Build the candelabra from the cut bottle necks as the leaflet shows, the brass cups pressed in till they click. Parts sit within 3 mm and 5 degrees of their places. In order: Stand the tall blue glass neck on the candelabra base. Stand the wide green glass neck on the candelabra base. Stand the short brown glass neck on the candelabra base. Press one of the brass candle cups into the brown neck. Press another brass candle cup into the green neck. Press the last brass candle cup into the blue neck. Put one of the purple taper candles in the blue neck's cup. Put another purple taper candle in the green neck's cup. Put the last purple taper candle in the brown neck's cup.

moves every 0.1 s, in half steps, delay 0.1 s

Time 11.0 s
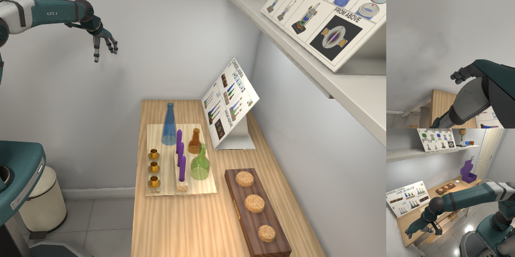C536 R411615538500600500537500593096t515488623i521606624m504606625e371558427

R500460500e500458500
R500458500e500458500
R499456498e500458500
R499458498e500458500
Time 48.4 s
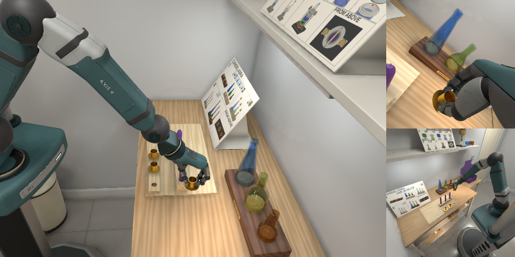C536 R515656398499600500600501505018t515530624i521563625m504563625e425542389

R605470457499508498500
R604470455499508498500
R603472453501508497500
R603472453501508497500
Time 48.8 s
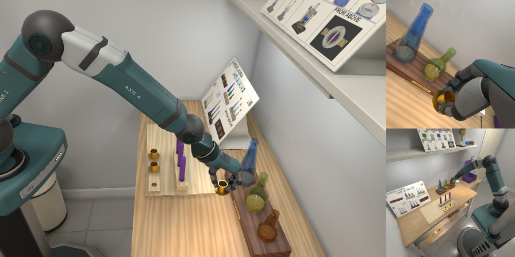C536 R537650389499600500600501499018t515530624i521563625m504563625e435551386

R602472456500506500500
R602472456499506498500
R598480461501506497500
R589490465
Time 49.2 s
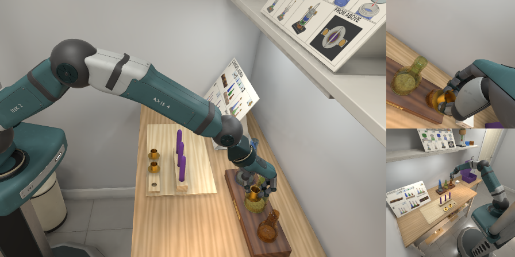C536 R556645381499600500600501495018t515530624i521563625m504563625e444561384

R564508474499504498500
R535520485
R516514495
hold
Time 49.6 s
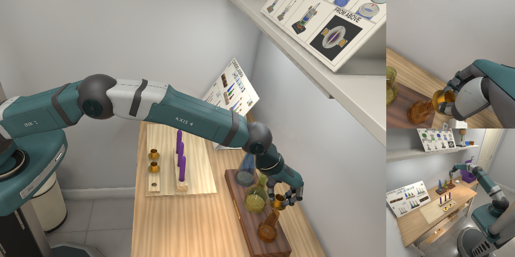C536 R570646376499600500600501492018t515530624i521563625m504563625e454578381

R500500500
hold
hold
R500510500
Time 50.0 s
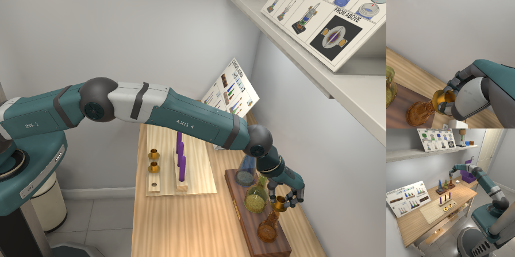C536 R570646376500600500600500492018t515530624i521563625m504563625e454578381

R499524498
R499532498
R500532500
R498530501
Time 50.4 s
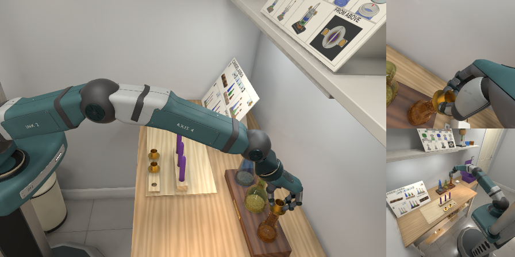C536 R570651375500600500600500492018t515530624i521563625m504563625e455580381

R498530501
R500530500
R500536500500500500500
R500536500
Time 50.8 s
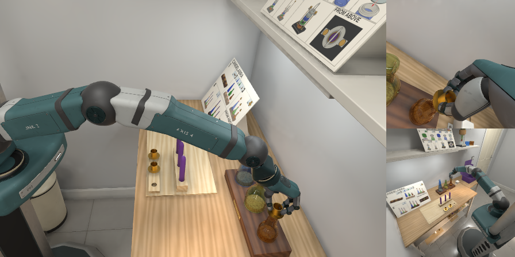C536 R570655375501600500600499492017t515530624i521562624m504562625e456581381

R500528500
R502518499
R502506499
R502496499
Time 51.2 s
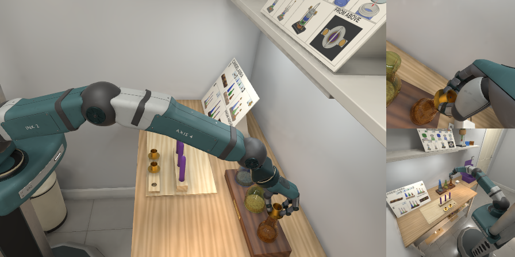C536 R570656376501600500600499492017t514530624i521561624m503562625e455581381

R500486500
R500486500
hold
hold
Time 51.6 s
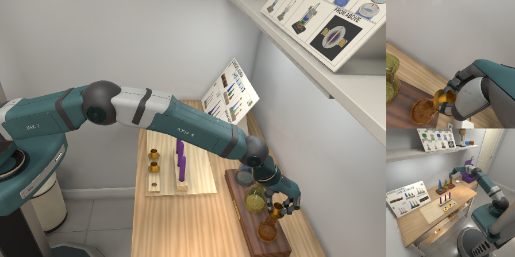C536 R570654375500600500600500492018t514530624i521562625m503563625e455580381

hold
R500504500
R500508500t502513496i499492498m501496498
R500508500t501504499i500497499m500498499
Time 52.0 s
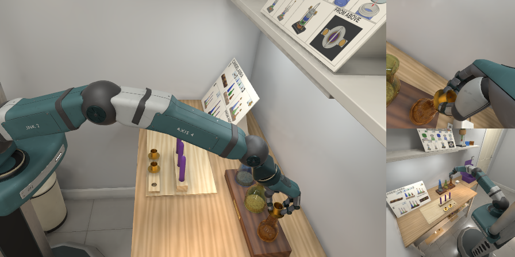C536 R570655376500600500600500492018t515530624i521562625m504563625e455580381

Rt500499500i500501500m500501500
Rt500497500i500503500m500503500
Rt500496500i500505500m500505500
hold
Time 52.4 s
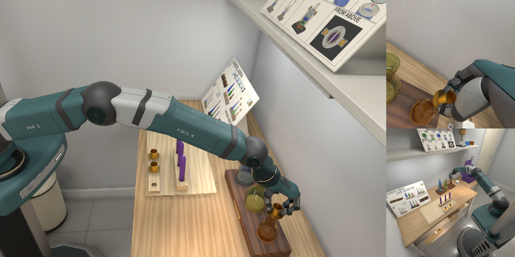C536 R570655376500600500600500492023t515527624i521564625m503565625e455580381

Rt500498500i500501500
hold
R500498500t500495500i500506500m500506500
R500484500t500492500i500510500m500509500
R498466501
